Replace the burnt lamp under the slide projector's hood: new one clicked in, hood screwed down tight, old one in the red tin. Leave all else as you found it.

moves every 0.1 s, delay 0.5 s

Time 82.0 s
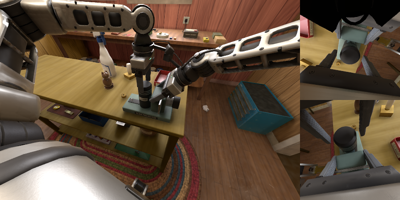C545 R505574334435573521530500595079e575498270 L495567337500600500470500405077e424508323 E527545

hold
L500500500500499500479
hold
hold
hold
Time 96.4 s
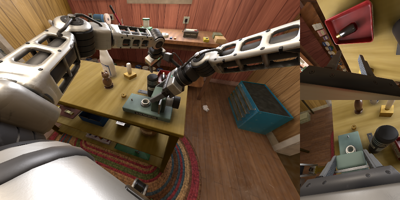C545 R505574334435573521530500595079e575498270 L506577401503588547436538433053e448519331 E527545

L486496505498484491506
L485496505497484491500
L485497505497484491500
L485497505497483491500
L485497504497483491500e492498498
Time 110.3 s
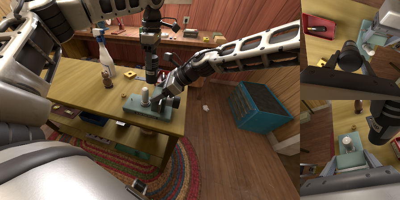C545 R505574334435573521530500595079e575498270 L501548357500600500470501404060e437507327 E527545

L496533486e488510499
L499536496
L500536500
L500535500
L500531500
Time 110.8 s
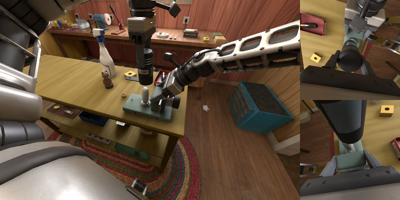C545 R505574334435573521530500595079e575498270 L495544338501600500471501404060e426506323 E527545

L500524500
L500512500
hold
L500500500
hold
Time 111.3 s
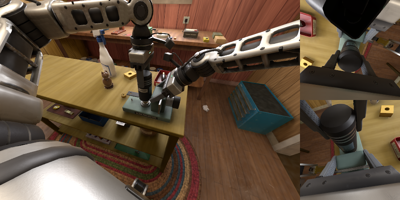C545 R505574334435573521530500595079e575498270 L495563337501600500471500404060e423513324 E527545

hold
L500503500
L500508500
L500510500
L500510500
L500509500
L500507500
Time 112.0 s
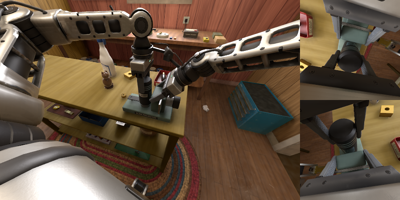C545 R505574334435573521530500595079e575498270 L495567337501600500471500404060e423514325 E527545

hold
L500502500500501500500
hold
hold
L500502500500500500517
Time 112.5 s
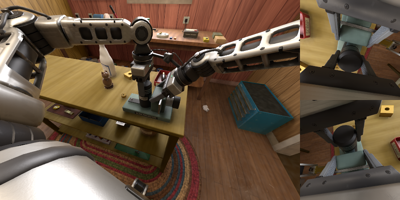C545 R505574334435573521530500595079e575498270 L495572337501600500471500404060e423516325 E527545

hold
hold
hold
L496497501500499499500
L489494504
L479493509500496498495e480499490
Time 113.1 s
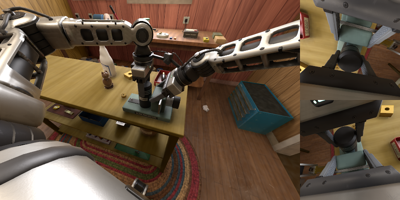C545 R505574334435573521530500595079e575498270 L494572337500600500471500404076e423517325 E527545

L470495514500491496500
L465500519500488495500
L464509522499486494500
L466517524499485494488
L468522525500486494500
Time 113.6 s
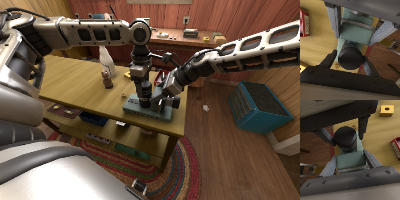C545 R505574334435573521530500595079e575498270 L490571339502600500474500404072e418517323 E527545

L472525523500486494500
L476528520500487495500
L482527516500489496500
L490521510500492497500
L496513504500495498500
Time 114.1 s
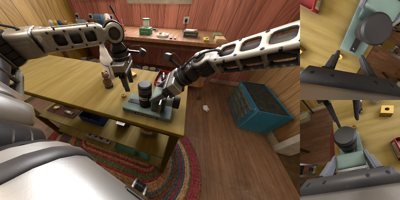C545 R505574334435573521530500595079e575498270 L473575350512599501496501400060e402524313 E527545

L499506501
hold
hold
L501509500500500500486
L500518500
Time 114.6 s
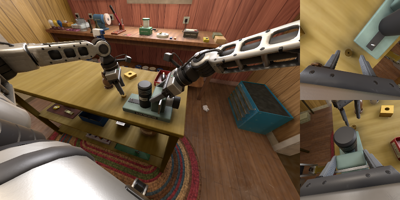C545 R505574334435573521530500595079e575498270 L463589358520598503516500401060e398529309 E527545

L499521500
L500519500
L501513500
L500506500
Le499496499
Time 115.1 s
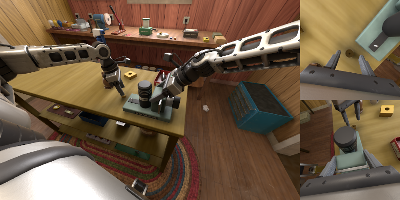C545 R505574334435573521530500595079e575498270 L463592358520598503518500402046e398529309 E527545

hold
hold
L500500500500500500480
hold
hold
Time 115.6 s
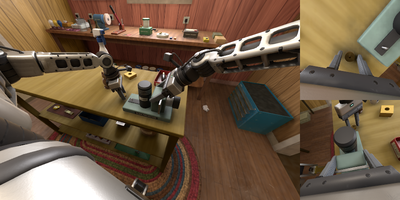C545 R505574334435573521530500595079e575498270 L463599358520598503517500402046e398530310 E527545

hold
hold
hold
L500493500500499500500
L501485499500498500500
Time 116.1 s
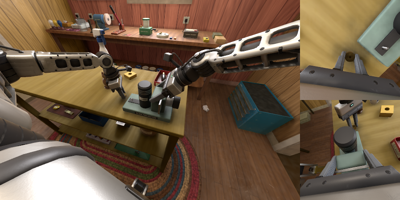C545 R505574334435573521530500595079e575498270 L463599358520598504517500402028e398530310 E527545

L505478495501493500500
L510476490500488500500
L514477486500486500500
L516480483500485500500
L518483481500485500500
L519486480500485500500e505492504
L519492481500486500500
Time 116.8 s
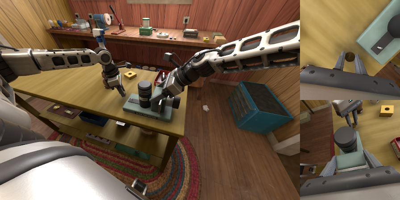C545 R505574334435573521530500595079e575498270 L465591356520598506528500404028e397529309 E527545

L517499482499487499500
L511507488499491499500
L504510495500495500500
L501507499
hold
